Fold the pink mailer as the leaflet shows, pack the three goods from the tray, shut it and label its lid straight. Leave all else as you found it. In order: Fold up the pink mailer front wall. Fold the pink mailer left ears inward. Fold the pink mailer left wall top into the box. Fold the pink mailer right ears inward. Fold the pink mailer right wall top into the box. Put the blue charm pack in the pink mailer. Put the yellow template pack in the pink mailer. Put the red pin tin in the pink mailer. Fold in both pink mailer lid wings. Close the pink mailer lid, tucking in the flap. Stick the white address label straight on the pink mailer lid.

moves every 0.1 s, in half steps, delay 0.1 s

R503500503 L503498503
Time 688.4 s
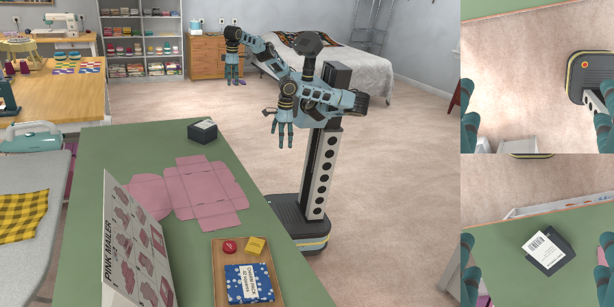C530 R506623657500600500514500401112t519434631i519566631m481566631r481434631e553599709 L559653554500600500486500599111t519566631i519434631m481434631r481566631e633616563

R503496503 L503496503
R503488503e500492497 L501488501e499490499
R503476503e499478499 L500476503e499476499
R502462504e500460500 L500462503e499462499
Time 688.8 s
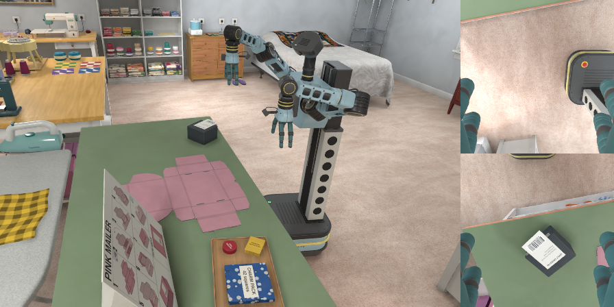C530 R506622657500600500514500401112t519434631i519566631m481566631r481434631e553600709 L559652554500600500486500599111t519566631i519434631m481434631r481566631e633616563

R503450505e500452497 L502448504e499450499
R503438505e499454489 L503436503e497444500
R503432503e500458482 L503430503e497444500
R503434503e499456483 L503432503e496442499
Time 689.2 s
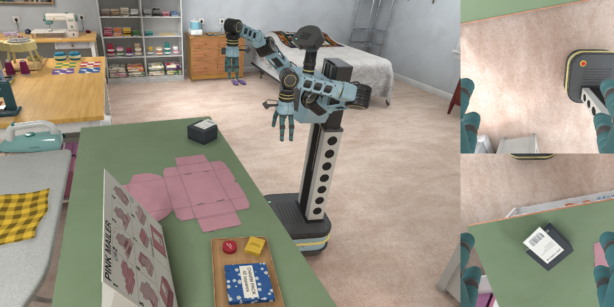C530 R506614657500600500514500401112t519434631i519566631m481566631r481434631e553592709 L559643554500600500486500599111t519566631i519434631m481434631r481566631e633608563

R503438503e499452489 L501436501e496444499
R503444503e500446497 L501442501e499444499
R503446503e500444500 L502444504e499444499
R502444504e500444500 L502444504e500444500
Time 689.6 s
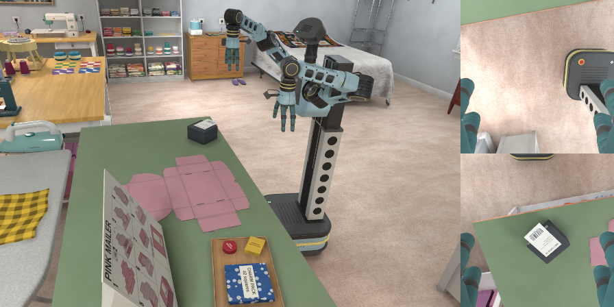C530 R506604657500600500514500401112t519434631i519566631m481566631r481434631e553584707 L559633554500600500486500599111t519566631i519434631m481434631r481566631e632599563

R502442504e500444497 L503442503e499444499
R502442504e500444497 L503440503e499442499
R503440503e500446494 L503438503e499442499
R504440504e500444497 L503438503e497440500
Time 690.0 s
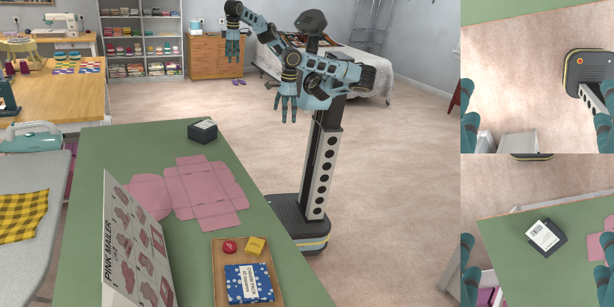C530 R506595657500600500514500401112t519434631i519566631m481566631r481434631e553575707 L559624554500600500486500599111t519566631i519434631m481434631r481566631e632590563

R504442504e500444497 L503440503e499442499
R504442504e500446497 L501442501e499444499
R502444504e500446497 L500442503e499444499
R503442503e498446496 L500440503e499442499
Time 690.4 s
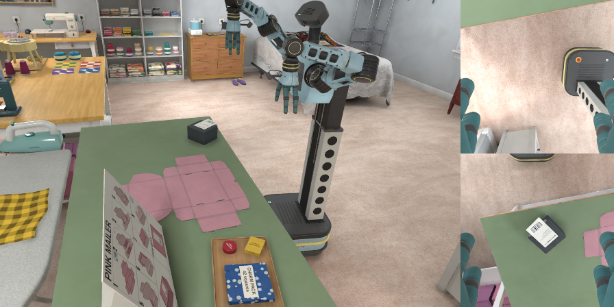C530 R506585657500600500514500401112t519434631i519566631m481566631r481434631e553565707 L559614554500600500486500599111t519566631i519434631m481434631r481566631e632580563

R503442503e500444497 L502440504e499442499
R504446504e499440504 L503444503e500442500
R503454505e499436513 L503454503e501446499
R503466505e498450511 L503466503e501460499
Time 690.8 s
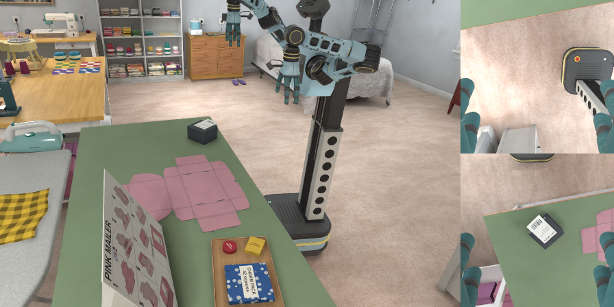C530 R506576657500600500514500401112t519434631i519566631m481566631r481434631e553556708 L559605554500600500486500599111t519566631i519434631m481434631r481566631e632571563

Re500472506
hold
hold
hold
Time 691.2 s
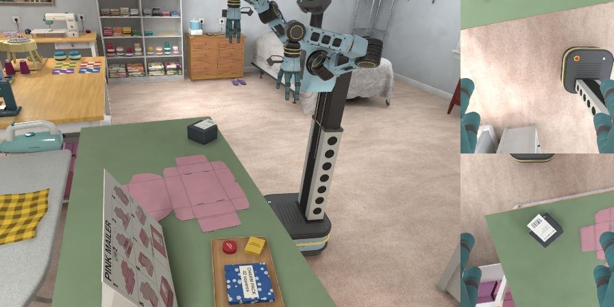C530 R506573657500600500514500401112t519434631i519566631m481566631r481434631e552549709 L559602554500600500486500599111t519566631i519434631m481434631r481566631e633566563

hold
hold
hold
Re489510501
Re483514504
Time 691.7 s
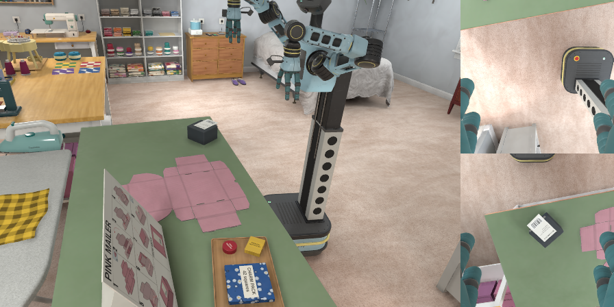C530 R506573657500600500514500401112t519434631i519566631m481566631r481434631e553549709 L559602554500600500486500599111t519566631i519434631m481434631r481566631e633566563

Re478518504
Re479520503
Re480520501
hold
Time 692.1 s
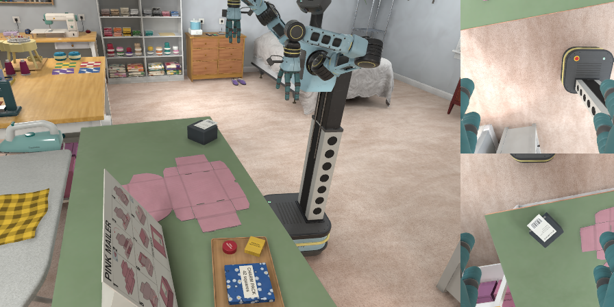C530 R506573657500600500514500401112t519434631i519566631m481566631r481434631e550551711 L559602554500600500486500599111t519566631i519434631m481434631r481566631e633566563

hold
hold
hold
hold
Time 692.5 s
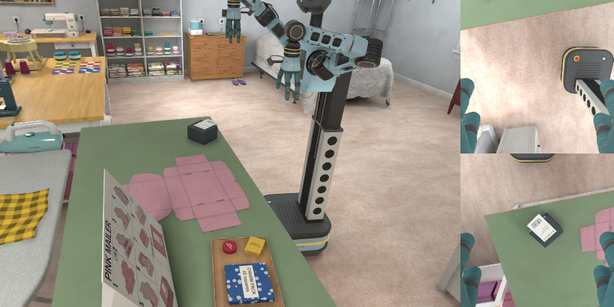C530 R506573657500600500514500401112t519434631i519566631m481566631r481434631e548553711 L559602554500600500486500599111t519566631i519434631m481434631r481566631e633566563

hold
B501504501
B502511503
B503518504
B505524506
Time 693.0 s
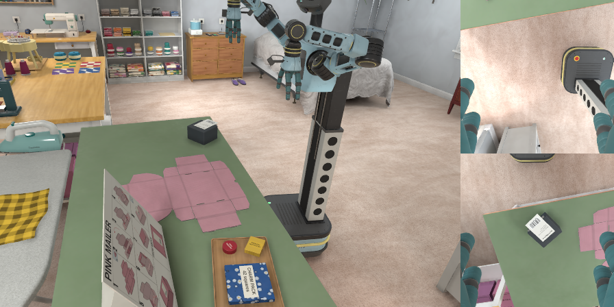C530 R506573654500600500514500401112t519434631i519566631m481566631r481434631e548553708 L559602551500600500486500599111t519566631i519434631m481434631r481566631e633566561

B506530507
B507536508
B507541509
B508546511
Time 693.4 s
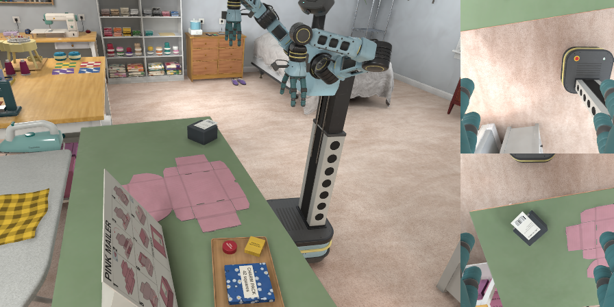C530 R506573637500600500517500401112t519434631i519566631m481566631r481434631e547553694 L561602535500600500483500599111t519566631i519434631m481434631r481566631e635566548

B509549512
B510552513
B510555513
B510557514
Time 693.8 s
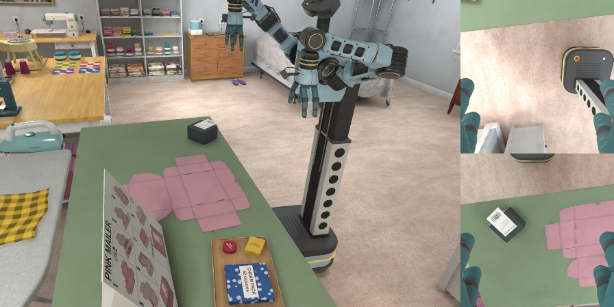C530 R507573610500600500520500402112t519434631i519566631m481566631r481434631e546553670 L566602511500600500480500598111t519566631i519434631m481434631r481566631e639566527

B510558514
B510558514
B510558513
B510556513
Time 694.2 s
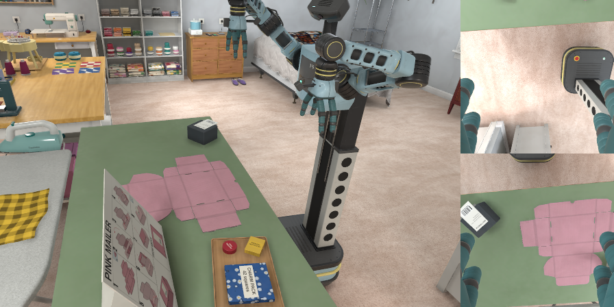C530 R509573579500600500524500403112t519434631i519566631m481566631r481434631e545553641 L573602482500600500476500597111t519566631i519434631m481434631r481566631e645566503

B510553513
B510550512
B509547511
B508543510
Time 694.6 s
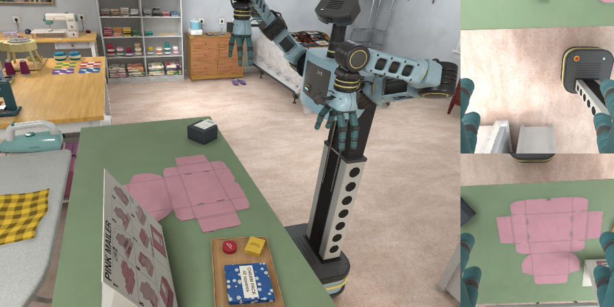C530 R512573552500600500528500404112t519434631i519566631m481566631r481434631e546553615 L580602457500600500472500596111t519566631i519434631m481434631r481566631e651566480

B507538509
B506532508
B505526506
B504520505
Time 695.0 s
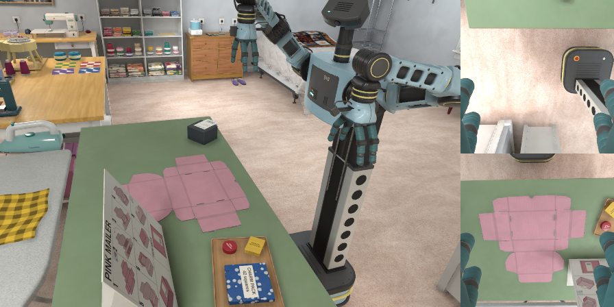C530 R515573533500600500530500405112t519434631i519566631m481566631r481434631e547552596 L585602440500600500470500595111t519566631i519434631m481434631r481566631e656566464

B502514503
B501507502
hold
hold
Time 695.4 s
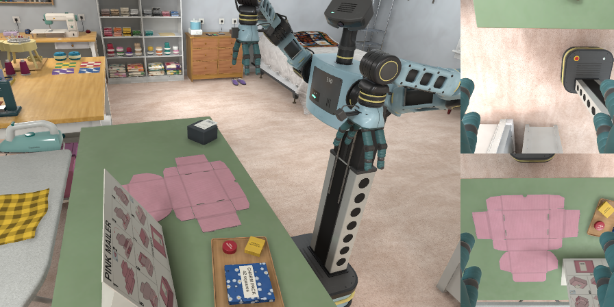C530 R516573527500600500531500405112t519434631i519566631m481566631r481434631e548552589 L587602435500600500469500595111t519566631i519434631m481434631r481566631e658566457

hold
hold
hold
hold
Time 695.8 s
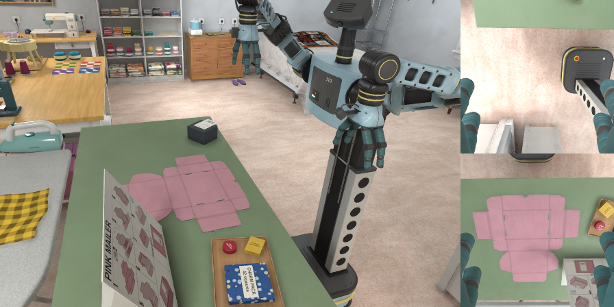C530 R516573527500600500531500405112t519434631i519566631m481566631r481434631e548553588 L587602435500600500469500595111t519566631i519434631m481434631r481566631e658566457

hold
hold
hold
L502502507503500500500
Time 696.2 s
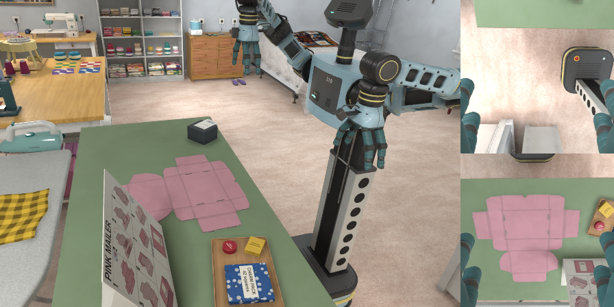C530 R516573527500600500531500405112t519434631i519566631m481566631r481434631e548553588 L587602435500600500469500595111t519566631i519434631m481434631r481566631e658566457

L498518517511502499500
L491544540530506497500
R503500503 L483574573551512494500
L481598612575516492500e471550463
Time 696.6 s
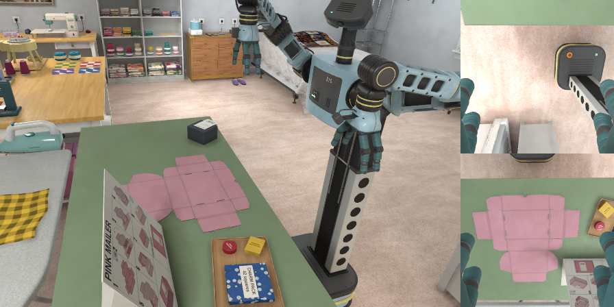C530 R516573527500600500531500405112t519434631i519566631m481566631r481434631e548553588 L586606439501600509470491595111t519566631i519434631m481434631r481566631e657567456

L479610653600518487500e462564458
L482604691625520483500e451584453
L488580720646518478500e445604453
L495542734664512470500e440624457
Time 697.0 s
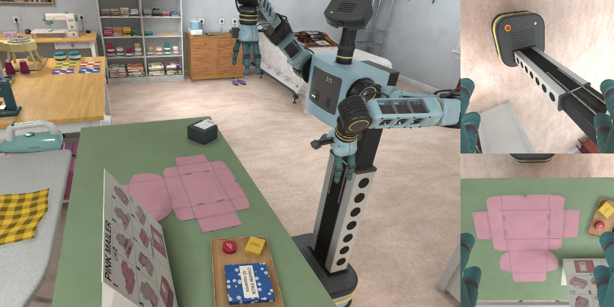C530 R516573527500600500531500405112t519434631i519566631m481566631r481434631e548553588 L582625469514572568478435573111t519566631i519434631m481434631r481566631e650581448

L496500730678506458500
L487460706687500442500
L473438669688496424500e421656499
L450438627686492403500e420658517
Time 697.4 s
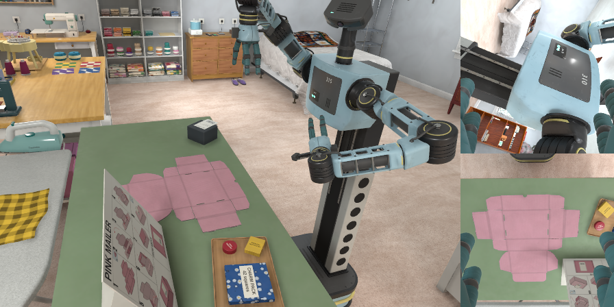C530 R516573527500600500531500405112t519434631i519566631m481566631r481434631e548553588 L580620504523477595455412489111t519566631i519434631m481434631r481566631e638603444

L429464595675494386500e421658537
L411506579661500368500e427654555
L407558583642508356500e433644572
L418606604622518349500e441630584
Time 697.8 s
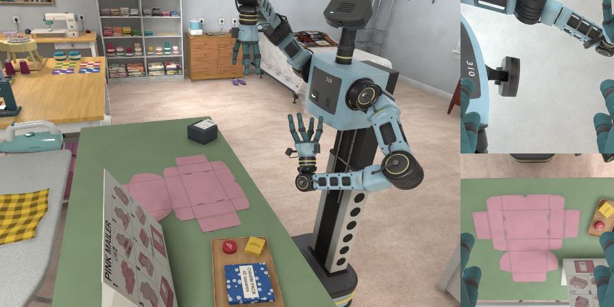C530 R516573527500600500531500405112t519434631i519566631m481566631r481434631e548553588 L567616517478409534421496439111t519566631i519434631m481434631r481566631e626628451

L444640635602530347500e448614591
L481656665581540352500e454598593
L521654683563548363500e461582591
L557640688547552378500e469566585
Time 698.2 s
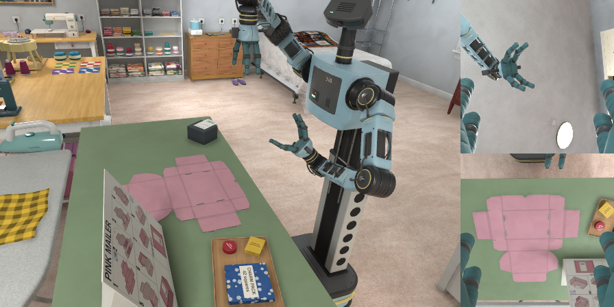C530 R516573527500600500531500405112t519434631i519566631m481566631r481434631e548553588 L558640539417445503446580473111t519566631i519434631m481434631r481566631e618646466

L581616677534552396500e474552576
L589590652524548417500e480538565
L585564621515542435500e486528549
L567542584509532457500e489516533
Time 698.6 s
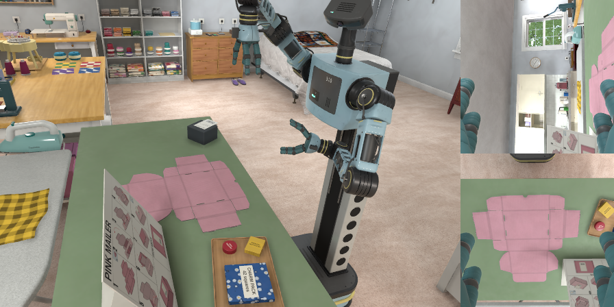C530 R516573527500600500531500405112t519434631i519566631m481566631r481434631e548553588 L569656562403486518485599496111t519566631i519434631m481434631r481566631e615653476

L542522549504520474500e492508517
L521510524
hold
hold
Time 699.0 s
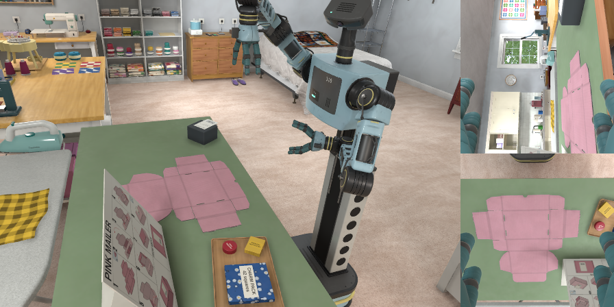C530 R516573527500600500531500405112t519434631i519566631m481566631r481434631e548553588 L576660570404500529500600500111t519566631i519434631m481434631r481566631e614655480

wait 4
L503500503
hold
hold
hold
R502500504
R492510503500506500500
R469534507499518499500
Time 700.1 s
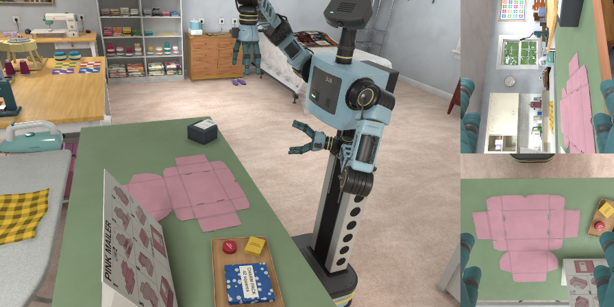C530 R516573527500600500531500405112t519434631i519566631m481566631r481434631e548553588 L576660571404500529500600500111t519566631i519434631m481434631r481566631e614655481

R437572513498536496500
R404618524498556493500e429562531
R379666536498574493500e408590543
R365712549501590493500e404618559
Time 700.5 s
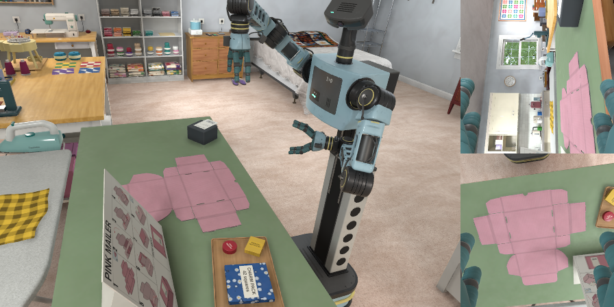C530 R508583529502600499515499401112t519434631i519566631m481566631r481434631e542557590 L576660571404500529500600500111t519566631i519434631m481434631r481566631e614655481

R366750565501602496500e403640572
R380780583503610497500e415660585
R405798600503612500500e432670597
R434798613506608503500e459676603
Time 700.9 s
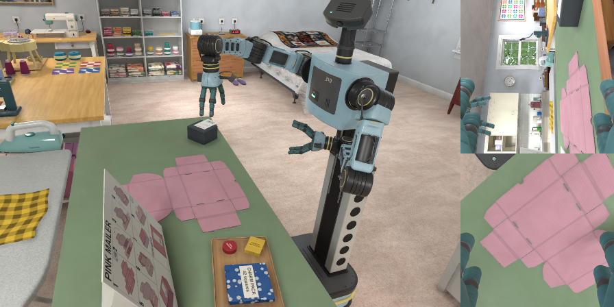C530 R486620537506600498463501407112t519434631i519566631m481566631r481434631e527578600 L576660571404500529500600500111t519566631i519434631m481434631r481566631e614655481

R463782620506602505500e480666603
R485750618505590507500e501646603
R503706607503576508500e512620591
R512658589503558508500e518590573 L503498500
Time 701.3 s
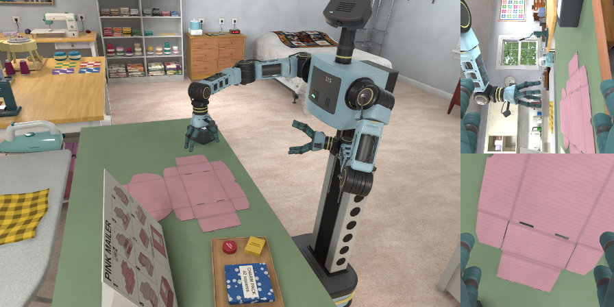C530 R477666555504600499418502443112t519434631i519566631m481566631r481434631e522604616 L576660571404500529500600500111t519566631i519434631m481434631r481566631e614655481

R513604563503538505500e517560547
R511558536503522503500
hold
hold
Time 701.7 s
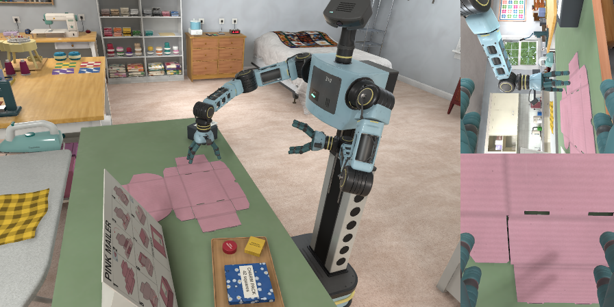C530 R478687567501600500406500466112t519434631i519566631m481566631r481434631e524616626 L576660571404500529500600500111t519566631i519434631m481434631r481566631e614655481

hold
hold
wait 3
R503496500
hold
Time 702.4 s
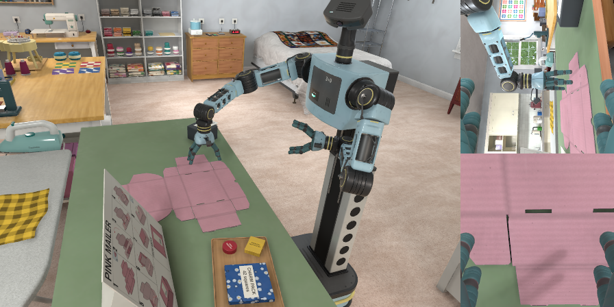C530 R478688568500600500405500468112t519434631i519566631m481566631r481434631e524617626 L576660571404500529500600500111t519566631i519434631m481434631r481566631e614655481

hold
hold
R503530505 L503540500t500497500i500504500m500504500r500496500
R503558508 L503580500t500488500i500512500m500512500r500488500
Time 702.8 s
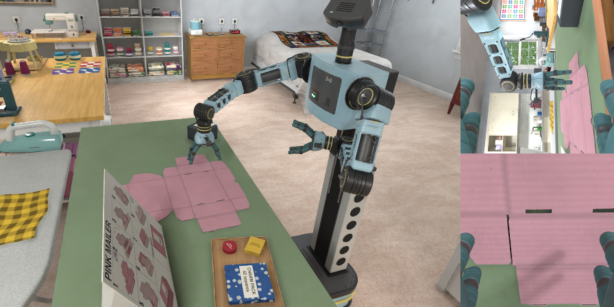C530 R478688568500600500405500468112t519434631i519566631m481566631r481434631e524617626 L576660571404500529500600500111t519566631i519434631m481434631r481566631e614655481

R505570510 L503610500t500488500i500512500m500512500r500488500e504510517
R506558505 L501622501t500489500i500511500m500511500r500489500e501512525
R516536509499498501500 L503624500t500489500i500511500m500511500r500489500e502516531
R528516517 L503626500t500489500i500511500m500511500r500489500e505516537
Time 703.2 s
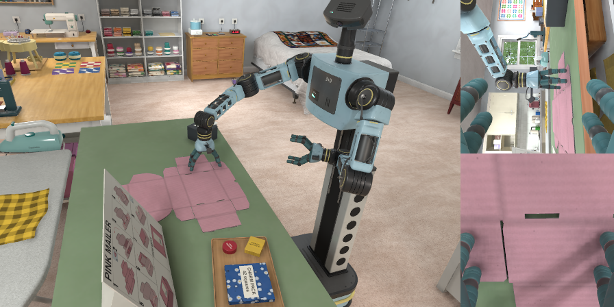C530 R479698569501600500405501468112t519434631i519566631m481566631r481434631e526621625 L576677571404499529499600500088t519552631i519447631m481447631r481553631e614656483

R547512531500494500500 L500626500t500489500i500511500m500511500r500489500e508518542
R561512546501490499500 L500620500t500489500i500511500m500511500r500489500e510518546
R567514560500484500500t500497499r500495499 L501586501t500489500i500511500m500511500r500489500
R563514567499478501500i500498501m500498501r500494498 Lt500489500i500511500m500511500r500489500
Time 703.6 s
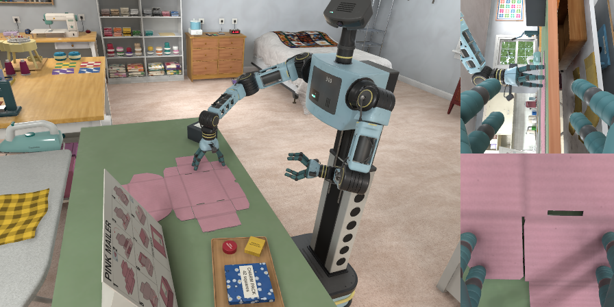C530 R486698573501600500407501464112t519435632i519568630m481568630r481440633e527621634 L576699571404499529499600501058t519536631i519462632m481462632r481538632e616660492

R552514568499472501500t500497499i500497501m500497501r500491497 Lt500495500i500510500m500510500r500490500
R537508560500468500500i500493503m500493503 Lt500495500i500505500m500505500r500495500
R523508553501468499500m500492503 L500502500t500497499i500504499m500504499r500496499
R512508546501466499500t499500500i500492503m500492503r500498499 Lt500490498i500512497m500512497r500488497
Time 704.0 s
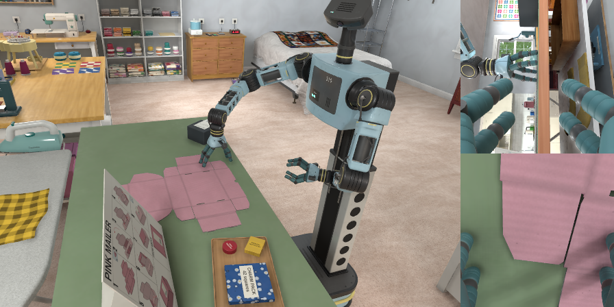C530 R492698582499600499413499451112t519433631i519571629m481571629r481433631e529621644 L576701571404500529500600500043t519529631i519470632m481470632r481530632e616660492

R507506541501466499500i500491504m500491504 Lt500499500i500502500m500502500r500498500
R502506537501466499500t499501500i500490504m500490504
R498506533501466499500i500489504m500489504r500501500 Lt500504501i500496501m500496501r500504501
R493508529501466499500i500489504m500489504r500502501e499490507
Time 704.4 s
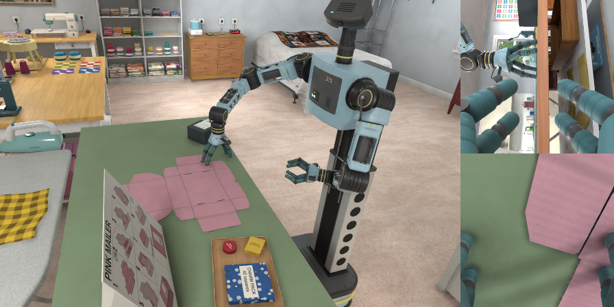C530 R492698587499600499423499436112t519433631i519570630m481570630r481431630e531619649 L576701571404500529500600500037t519527631i519474631m481474631r481527631e616660492

R490508523504466498500i500489504m500488504
R490508520504466498500t499501501i500488504m500488504r500503501
R487508518504466498500t499502501m500488504
R487508515503468497500i500487504r500503501
